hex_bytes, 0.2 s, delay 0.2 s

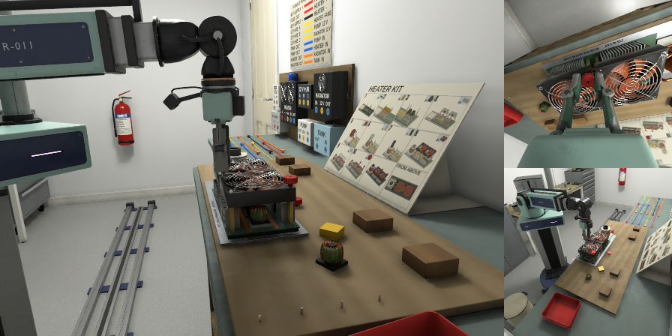R -62 146 651, 0 100 0, 7 0 100, 24. Base. Camera 276, -1 24 97, 100 3 0

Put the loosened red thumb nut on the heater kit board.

7B081B77A7C47AEC68D12800800800
